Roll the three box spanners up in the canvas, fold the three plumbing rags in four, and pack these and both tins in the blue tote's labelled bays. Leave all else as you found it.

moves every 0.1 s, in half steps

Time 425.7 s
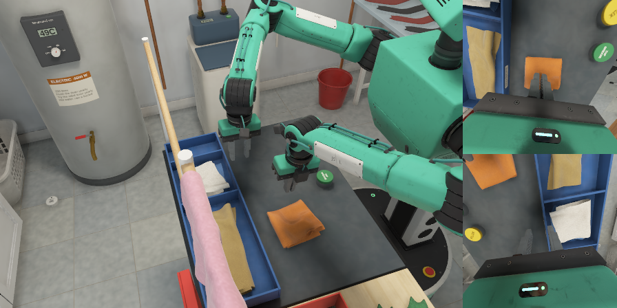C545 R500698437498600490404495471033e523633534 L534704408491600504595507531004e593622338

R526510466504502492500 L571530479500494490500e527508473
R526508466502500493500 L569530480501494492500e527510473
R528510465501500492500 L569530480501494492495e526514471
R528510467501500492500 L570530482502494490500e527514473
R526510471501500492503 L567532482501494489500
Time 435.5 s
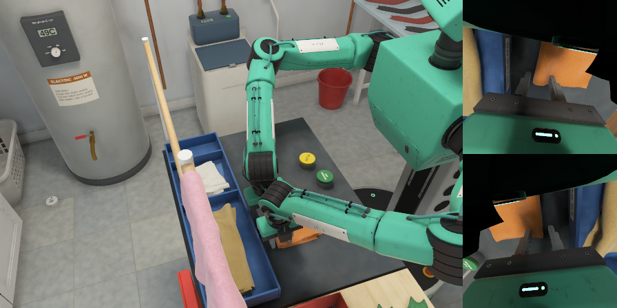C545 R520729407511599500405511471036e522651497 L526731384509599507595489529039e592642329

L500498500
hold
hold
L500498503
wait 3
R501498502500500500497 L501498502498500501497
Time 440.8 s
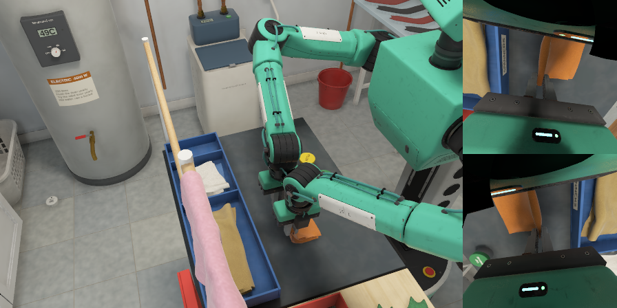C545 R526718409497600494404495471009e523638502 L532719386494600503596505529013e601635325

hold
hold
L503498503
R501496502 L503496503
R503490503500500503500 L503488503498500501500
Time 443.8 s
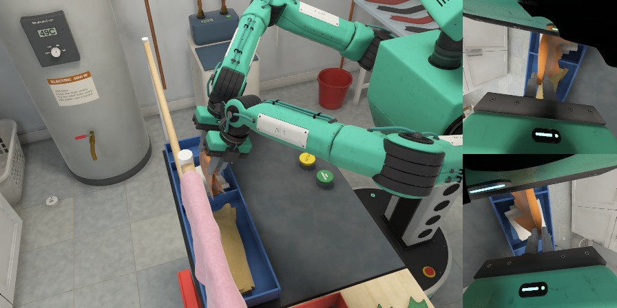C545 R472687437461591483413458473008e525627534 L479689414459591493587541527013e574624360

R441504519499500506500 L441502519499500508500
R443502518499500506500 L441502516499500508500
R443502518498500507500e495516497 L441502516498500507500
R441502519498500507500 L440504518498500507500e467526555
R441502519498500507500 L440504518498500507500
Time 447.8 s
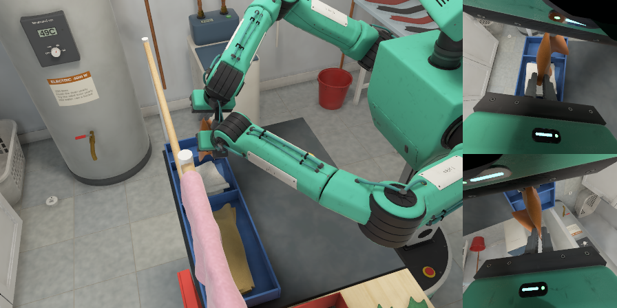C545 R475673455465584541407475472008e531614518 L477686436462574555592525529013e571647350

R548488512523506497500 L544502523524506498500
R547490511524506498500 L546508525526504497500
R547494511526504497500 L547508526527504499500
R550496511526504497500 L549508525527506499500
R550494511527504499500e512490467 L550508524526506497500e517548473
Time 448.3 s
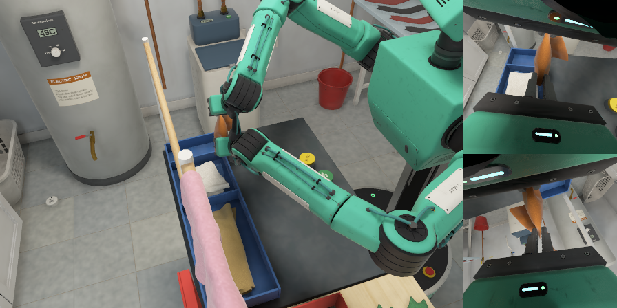C545 R487671458468573561406484471008e534611512 L489689443467560573594516530013e576658341

R550494511527504499500e521480460 L549508525524504498500
R550494511524504498500e528476455 L549508525524504498500
R550494508524504498500e525482457 L549508525527504499500
R548494508524504498500e525484457 L546508522524504498500
R536496507519504498500e524486463 L535506518517502499500
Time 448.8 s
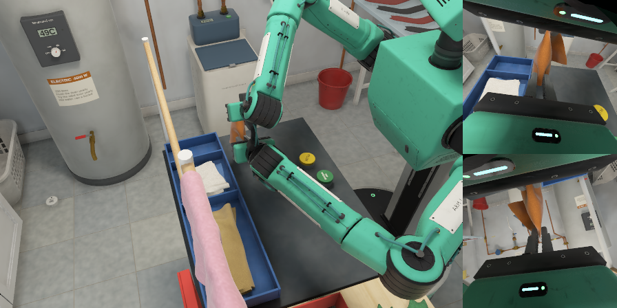C545 R500670461471557577405492471008e541604502 L501691449470542585595508529013e581670335

R523498507512502498500e519490472 L523502512512502498500
L512500508506502501500
R503498503
R501498502 L500500503500500500500
hold
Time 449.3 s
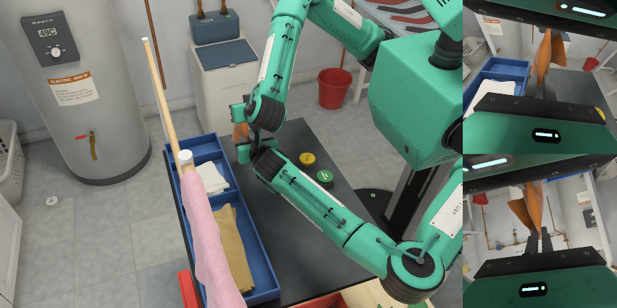C545 R501670461472554579405493471008e544602498 L503692450471539587595507529013e582674334

hold
hold
hold
hold
hold
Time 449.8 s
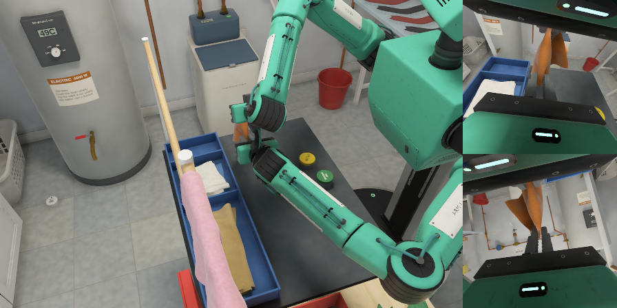C545 R502670461472554579405493471008e544602498 L503692450471539587595507529013e582674334

hold
hold
hold
hold
hold
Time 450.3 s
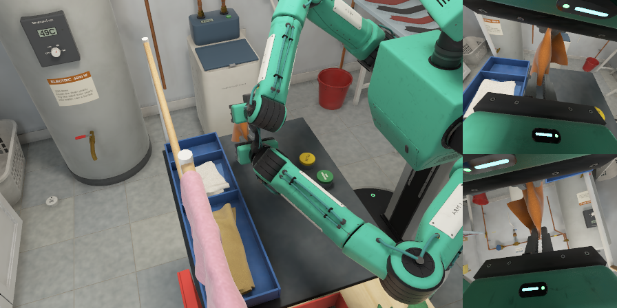C545 R502670461472554579405493471008e544602498 L503692450471539587595507529013e582674334

hold
hold
hold
hold
hold
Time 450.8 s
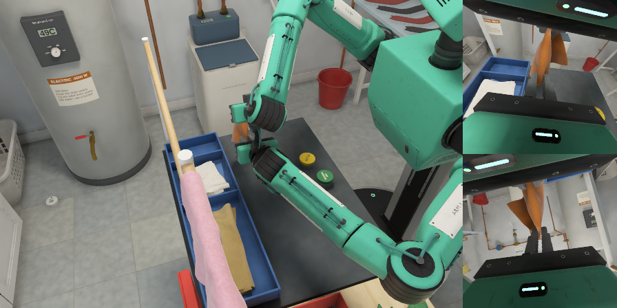C545 R502670461472554579405493471008e544602498 L503692450471539587595507529013e582674334

hold
hold
hold
hold
hold
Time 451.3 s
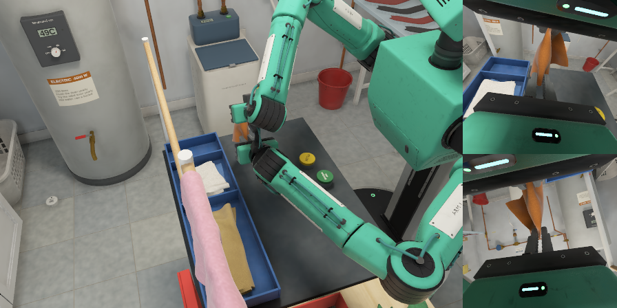C545 R502670461472554579405493471008e544602498 L503692450471539587595507529013e582674334

hold
hold
hold
hold
R503500497 L505500496
R505502491 L507502489500498500500
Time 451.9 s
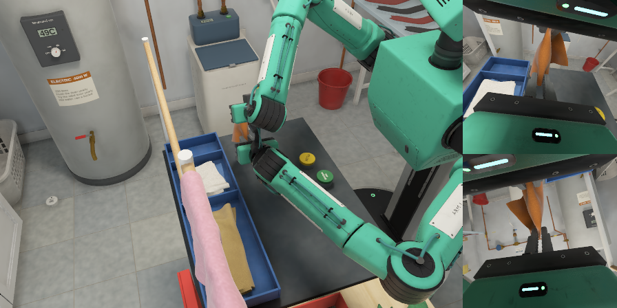C545 R502670461472554579405493471008e544602498 L503692450471539587595507529013e583674334

R506506479497496500500 L508504478497496500500
R508508468496494498500 L509506467496494498500
R508508465496494498500 L511506463494494499500
R510508464497494500500e502512470 L513508462494494499500
R510510464496494501500e505510471 L513508462496494498500
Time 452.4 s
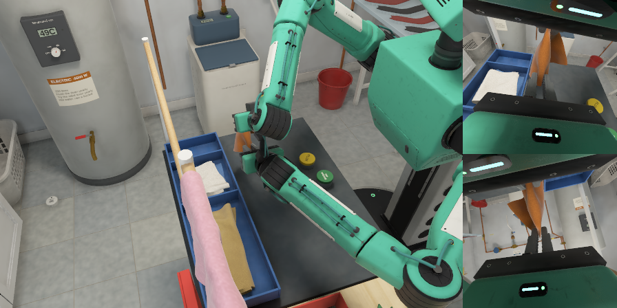C545 R503673452469557576406493467008e544605493 L505694441467542584594507534013e589672328

R510510464494494499500e501514473 L511508463497494500500
R508508465496494498500e500516474 L511508463497494500500
R506508467496494498500e500514474 L511508463496494498500
R506510467494494499500e501514473 L511508463494496499500
R506510467494494499500 L510508464494496499500
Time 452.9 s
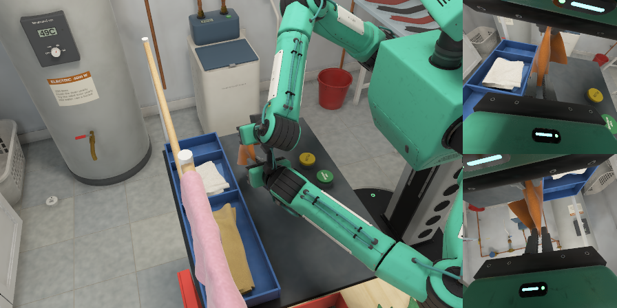C545 R505675442466560572408493462008e545607486 L508696430463545581592508538013e597671322

R506510467494496499500 L508508462494496499500e525492483
R505510465494496499500 L507508461493496498500
R504512466493496501500 L504508461492496499500
R501512466493498501500 L503508462492498499500
R499514467492498499500e497516474 L500510462492498499500
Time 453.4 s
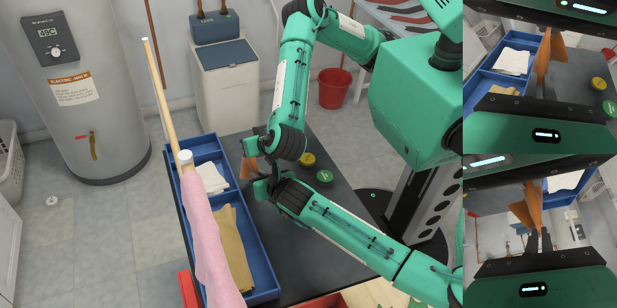C545 R506679432464564568409491459008e546612481 L509699419460550577591509541013e603670318

R493512469492496499500 L494510464493498501500
R484508480494498502500 L483508475494498502500
R472508491495498504500 L471506490494498502500
R463504505 L463504502497498503500
R460502511497500503500 L460500511
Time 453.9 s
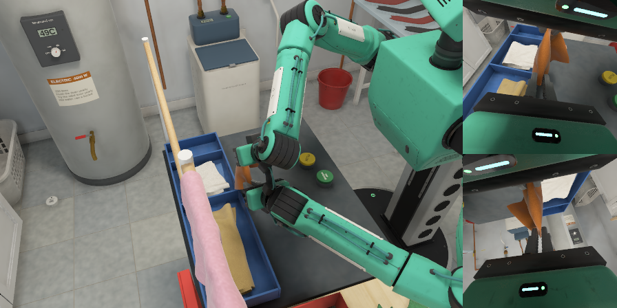C545 R500682427462567564410488458008e544615478 L504701413459553574590512542013e602670319

R462500513 L460500511500500503500
R464500513500500503500 L460500511498500504500
R464500513e494512499 L462500513
R463502515498498504500e494510499 L462500513498498504500
R464502516 L463502515498498504500
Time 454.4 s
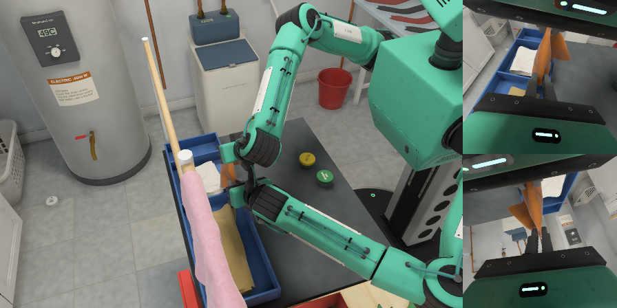C545 R489683430460567563410486458008e542617479 L493702416457553573590515542013e594672325

R464504516497498505500 L463502515497496503500e472498523
R463506517495496504500 L463506515495496504500e470496524
R464508519495496504500 L464506516495496504500e467496526
R464512519497496503500 L464508516497496503500e472504525
R465510518495496504500 L464506513494496502500e469498528
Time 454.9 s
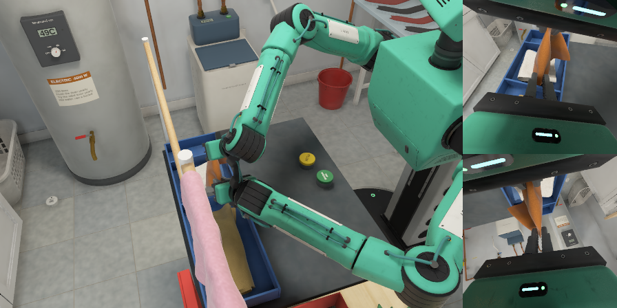C545 R480685434457567560412482457008e539619483 L483704419454554571588518543013e586671331

R470514517488496502500 L469510509488494502500e470486527
R470520517483494498500e473520540 L473510509484492500500e472472525
R470520517480492498500e463524550 L478508508480492498500
R473526517480492498500e466524550 L479512506479492496500
R473524517480492498500 L478512508479492496500
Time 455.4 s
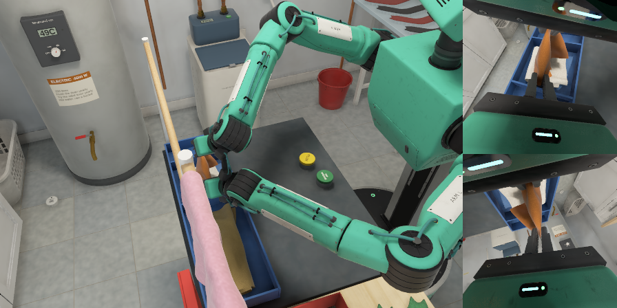C545 R470691438454575547414476454008e532622494 L475707421450563559586524546013e579663337

R474522513480492498500 L479512506480492498500
R480518511485494497500 L485508504486494498500
R491510508492496499500 L493504503492496499500
R495502504 L498500501
L503498500497500500500
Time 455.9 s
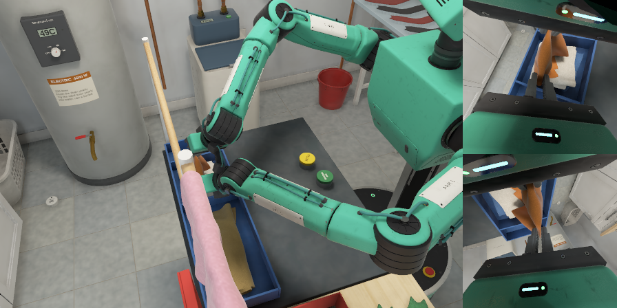C545 R466695440453581536416472453008e529624501 L471710422449570550584528547013e575658342

L503498500
R503498500499500498500
hold
hold
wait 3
L503500500
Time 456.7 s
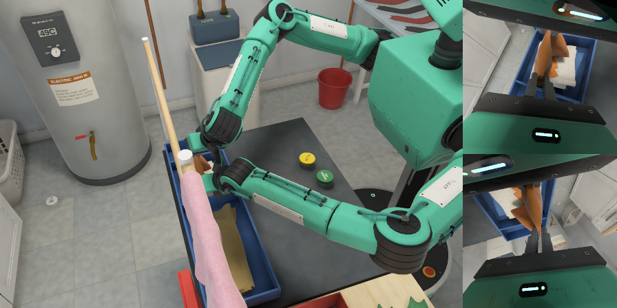C545 R466695440454581536416473453008e529624502 L471710421449571549584528547013e575657343

hold
hold
hold
R504490505501500502500 L505490503503500500500
R507480505503502500500 L507480505504502499500
R509462505506502501500 L509466508506502501500
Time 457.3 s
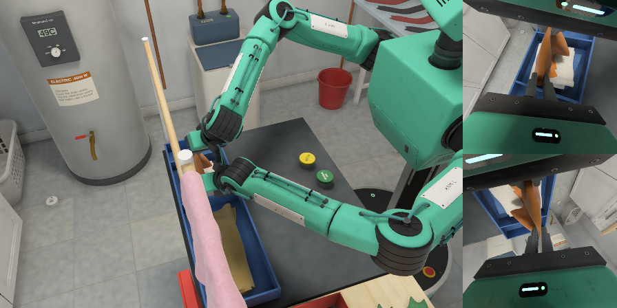C545 R466692440454580538416473454008e529623502 L472707422450570551584527547013e576658342

R513448507509502498500 L513454513507502499500
R518444509509504498500e516478487 L518448513509504498500
R522446511507506497500 L521448514507506497500
R527450514503506495500 L527450514503506495500e504480499
R529452517499506493500 L531452516499506493500
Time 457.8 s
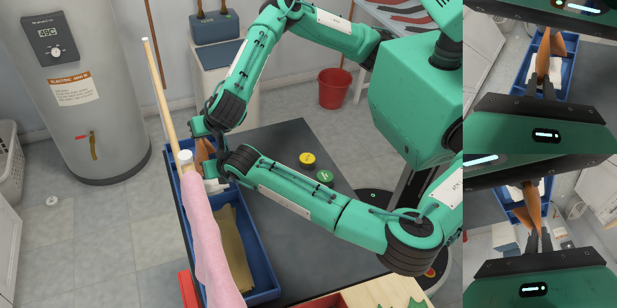C545 R471679443458580544413479455008e533617501 L477695425454568557587522545013e577654340

R532454520498506491500 L532452518498506491500
R532456518498506491500 L531454516498506491500
R524468514499506493500 L526466513499506493500
R515480509e504492499 L518480509
R508490504500502497500e502496493 L508490504500502497500
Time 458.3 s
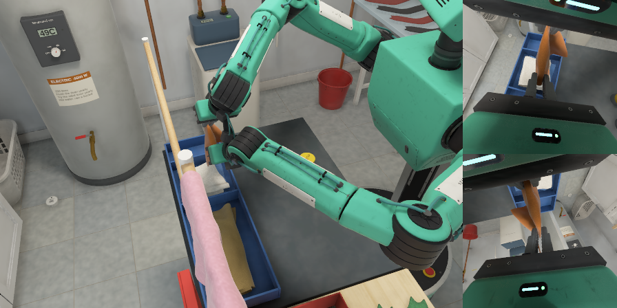C545 R477670446464582545410483459008e535612506 L483686428460571558590517541013e579649340

hold
hold
hold
L503498503498500501517
hold
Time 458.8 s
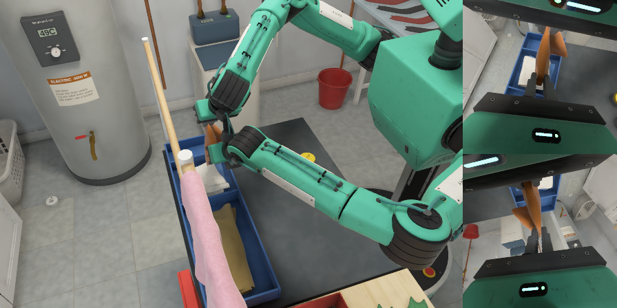C545 R477670446465582545410484460008e535611505 L483686428461571558590516541015e578649340

hold
hold
hold
hold
L503496500
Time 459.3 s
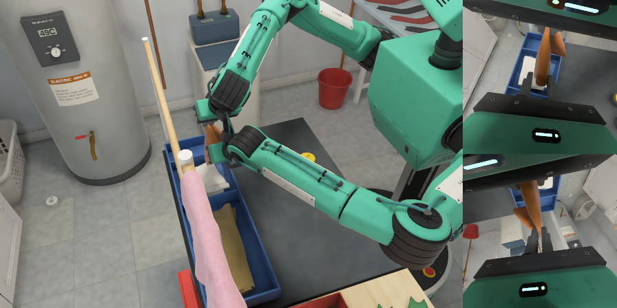C545 R477670446465582545410484460008e535611505 L483686428461572558590517541030e578648340

L503496497
L505494496
L506494498
R503498503 L507492497500500500503
R504498505498508501500 L514492489501496502500
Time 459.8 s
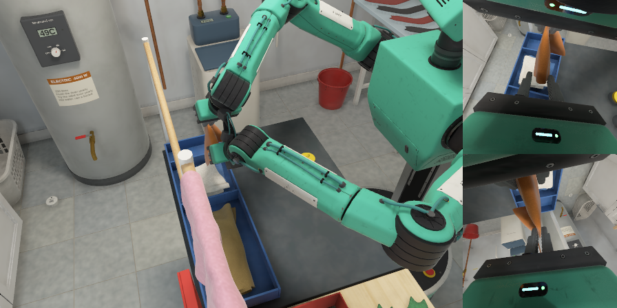C545 R477670446465582545410484460008e535611506 L484685427461571558590517541033e579648339

R506496508496518501500 L522490482504492502505
R511494507494526499500 L530490476504488502500
R510492510493530498500 L534490472504486505505e538486467
R512492511493532498500 L538492480507484505500e540482467
R513492513492530499500 L540496489507480505504
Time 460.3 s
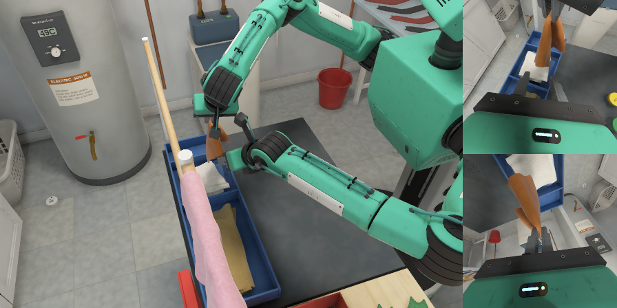C545 R480669448478585547403483485008e534613505 L492683421451567556583517553047e589645331

R513494513490528498500 L542500502507474505500
R512494511491528495500 L544502513508472507505
R512494511491528495500e496508498 L545506518511470507500
R513494510492528496500 L547508516511470507504
R513494510492528496500 L549506517511470507500
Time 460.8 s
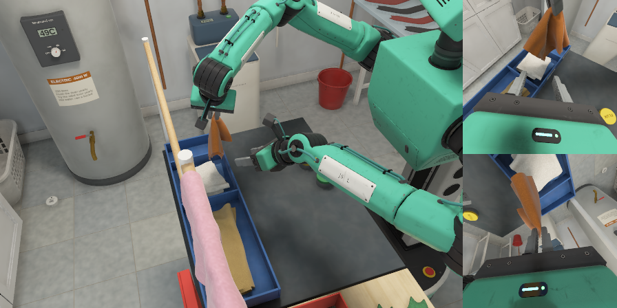C545 R483668450493590544402487512008e534613507 L504684423433559545565517574056e597637327

R512496511491528495500 L547506516511470507505
R510496510491528495500 L541506519511470507500e489534496
R510496510492528496500 L536504522511470507500e476534509
R512496508492528496500 L529502533512468508500e461532519
R510496510493528498500 L521504542512468508504
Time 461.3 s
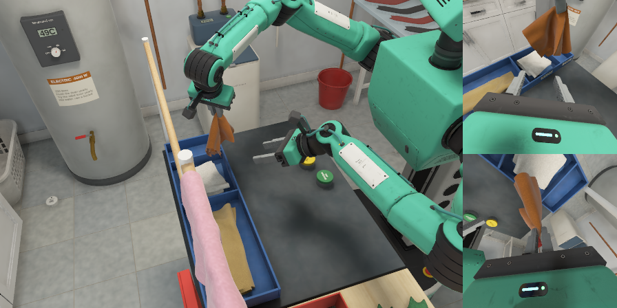C545 R485667452508593536408493538008e532615510 L513686430418550529540512591065e593644328

R509496508493528498500 L516504549511470507500
R509498508493528498500e496502508 L513504548511470507500
R509498508493528498500 L513504548511470507500
R509496508493528498500 L515502550509470508505
R509496505493526498500 L516504549509470508500
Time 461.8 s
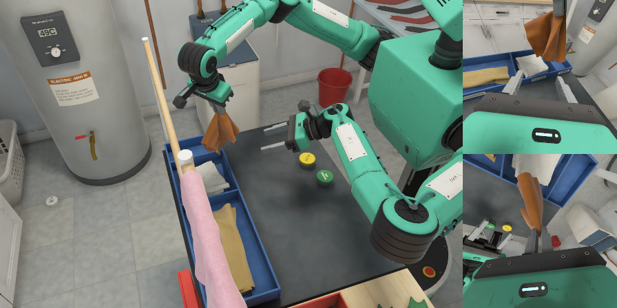C545 R487667454518594528421497561008e531615515 L517687442410542510513505599070e575650344

R509498505493526498500 L515504547509472508500
R507498505496520498500 L513504536508478507500e456512566
R505498503497514500500 L510500522505486503500
L508498509501492502500
R504498499500502500500
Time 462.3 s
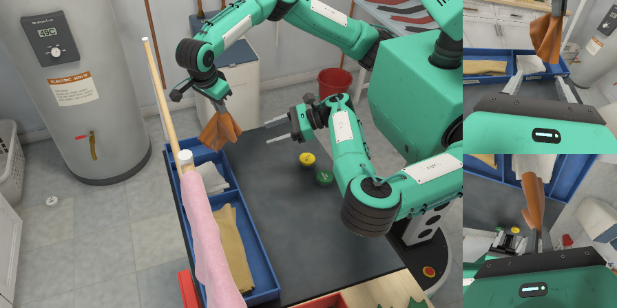C545 R488666454522595522429500571008e531615518 L519688449408538498498500600070e565653359

L502498499500500500500
hold
hold
hold
hold
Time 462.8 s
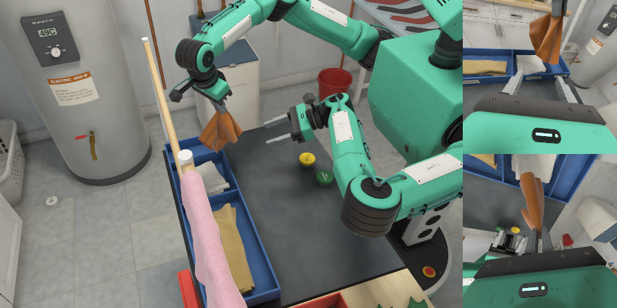C545 R488667455522595522430500571008e531615518 L519688449408538498498500600070e565653359

R504498499
hold
hold
hold
hold
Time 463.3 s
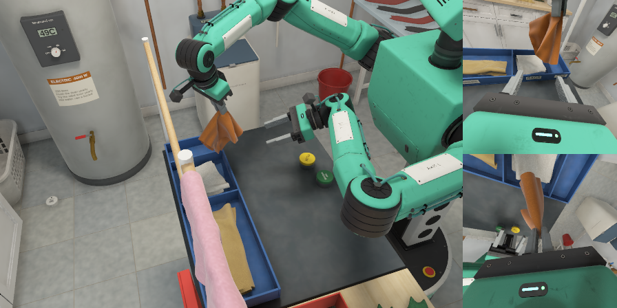C545 R488667454522595522430500571008e531615518 L519688449408538498498500600070e565653359

hold
hold
hold
hold
hold
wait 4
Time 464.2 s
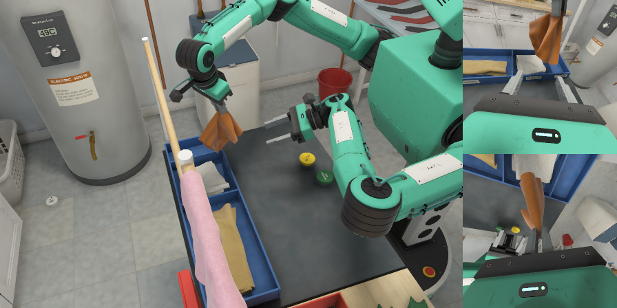C545 R488667454522595522430500571008e531615518 L519688449408538498498500600070e565653359

L496498501501504502503
L491498502501508504511
L481496502501516507500
L474494503502524512508
L469494500502528512500e531508446
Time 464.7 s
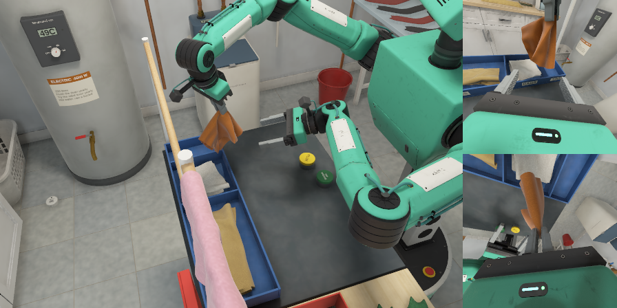C545 R488667454522595522430500571008e531615518 L514687450406533512512499599089e568654354

L470494501502528512508e529508453
L471492503503528513500e529512456
L472494507502528512500
L466500509501518507500
L458504511501508504500
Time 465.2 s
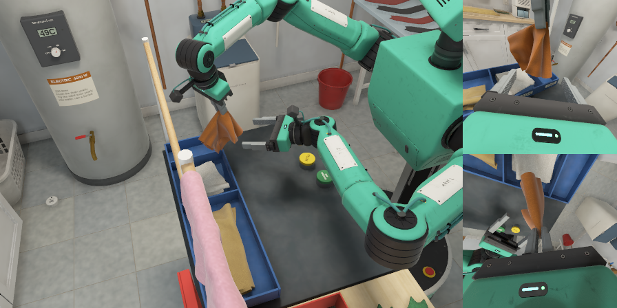C545 R488667454522595522430500571008e531615518 L504687451408524531532500595097e574657345

R501498502 L456508515e487510516
L459510515
L469506512
L482504509
hold
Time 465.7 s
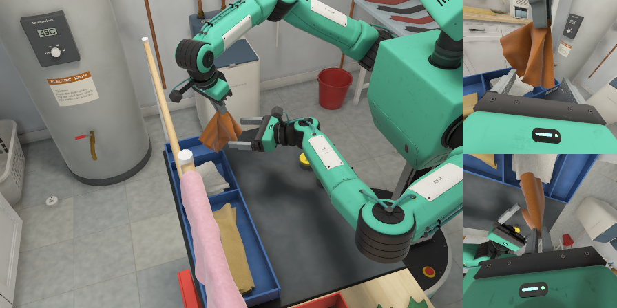C545 R488667454522595522430500571008e531615518 L495689454408524532533500594097e570659349

L500498500
hold
hold
hold
L504498505500496500495
L505498509500490500500
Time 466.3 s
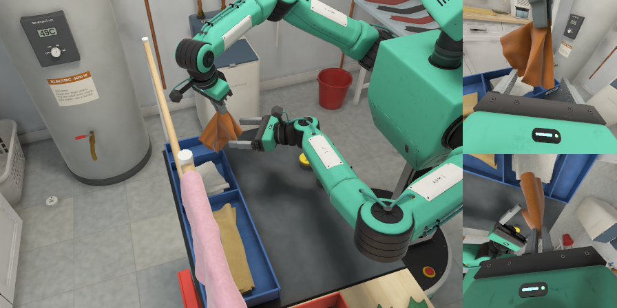C545 R488667454522595522430500571008e531615518 L496689454408524530531500595092e570659349

L506498513500486500495
L506498513500482500500
L508500509500478500495e475502543
L508500504500474500500e475498549
L508498504500472500495
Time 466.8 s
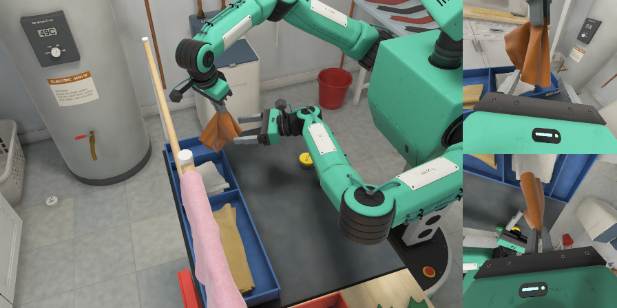C545 R488667454522595522430500571008e531615518 L497689457404524512512500599077e564659359

L508498504500472500500
L507500502500474500495
L507500499500476500500
L506498501500486500495
hold
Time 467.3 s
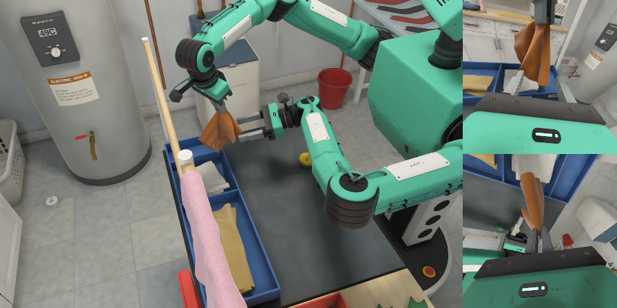C545 R488667454522595522430500571008e531615518 L498689457403524494494500600067e559661370

L502496499500498500495
hold
L503498500500500500495
hold
L502498499500500500495
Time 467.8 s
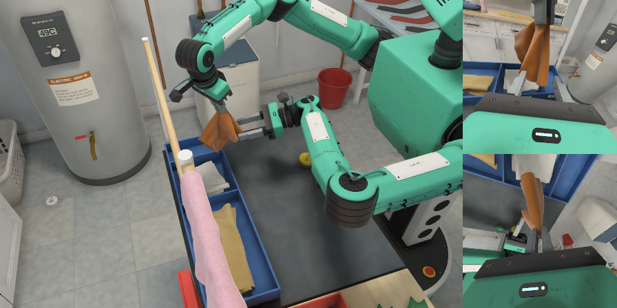C545 R488667454522595522430500571008e531615518 L498689457403524493493500600052e559661370

L502498499
L503498500500500500495
L503498500
L503498500500500500495
hold
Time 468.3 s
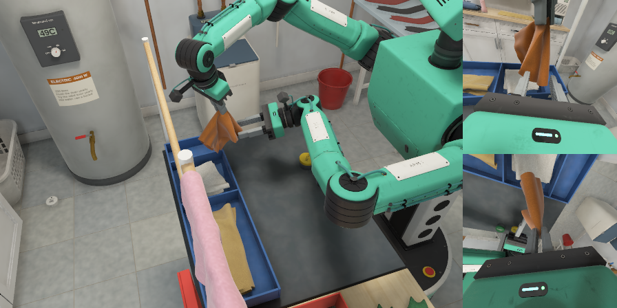C545 R488667454522595522430500571008e531615518 L498689457403524493493500600042e559661370

L502498499500500500495
hold
L502498499500500500495
L503498500
L503498500501500502496
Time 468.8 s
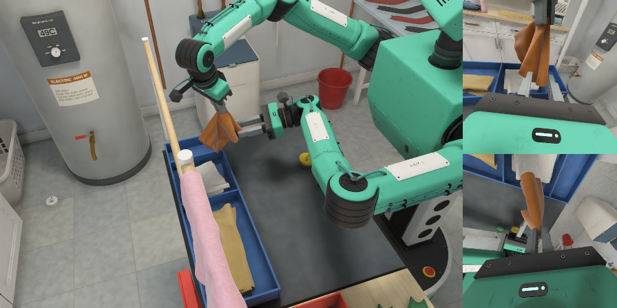C545 R488667454522595522430500571008e531615518 L498689457403525493493500600028e559661370

Le500494500
hold
hold
hold
hold
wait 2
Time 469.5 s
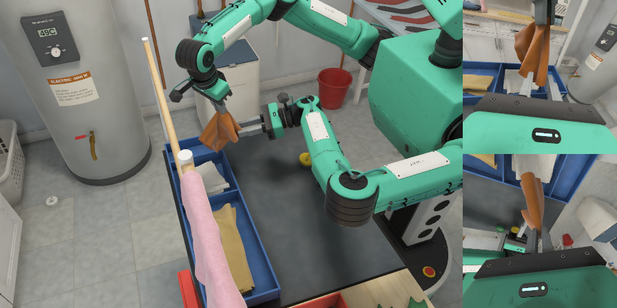C545 R488667454522595522430500571008e531615518 L498689457403524493493499600028e559660370

L503498500498500501540
L503498500498500501540
L502498499500500500540
L502498499500500500528
hold
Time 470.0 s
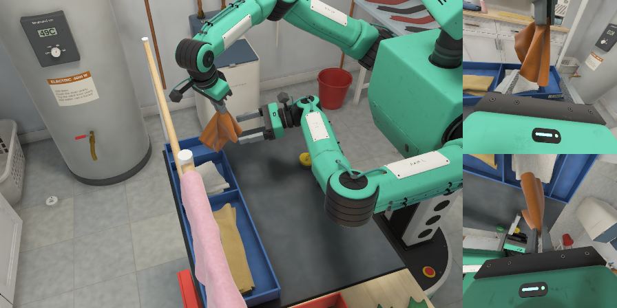C545 R488667454522595522430500571008e531615518 L498689457403524493493500600088e559660370

hold
L504498499500502500500
L509498492500512500500
L516496485500522500500
L516498479500530500500
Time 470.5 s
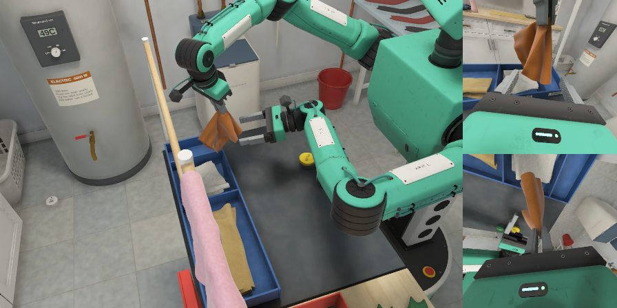C545 R488667454522595522430500571008e531615518 L500689455403524504504500600088e561660364

L511498481500534500500
L497498484500534500500e540494432
L485498491500536500500e539490440
L480496504500534500500e530494455
L480494511501528502500e519500472
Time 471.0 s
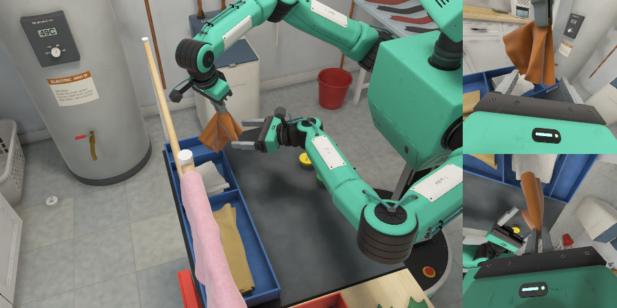C545 R488666454522595522430500571008e531616518 L497689453409524533534500594088e571658348

L489496512501518502500
hold
L501500502
hold
hold
L501502507
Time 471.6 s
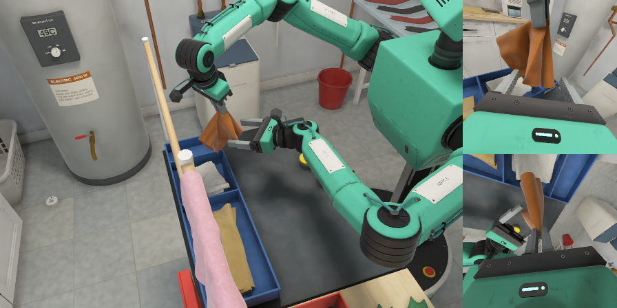C545 R488667454522595522430500571008e531615518 L496689454411524538539500592088e572658346

L501506514
L507504518500498500500
L513502516500494500500
L514500514500490500500
L514500514500484500500
